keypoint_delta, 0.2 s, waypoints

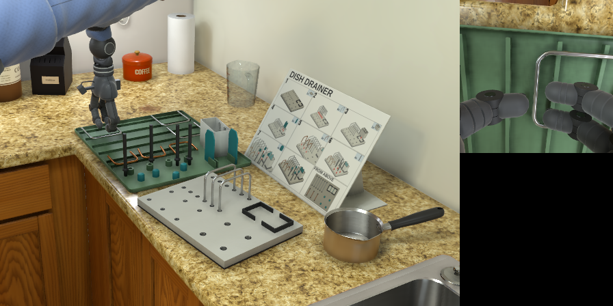R -350 796 1831, 1 100 0, -53 1 85, 15, tips 0 -19 158, 15 18 160, -15 18 160. Base. Camera 839, 2 43 90, 100 -4 0

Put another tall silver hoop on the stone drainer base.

R500502500500501500500500500t500500500i500500500m500500500 B500500500
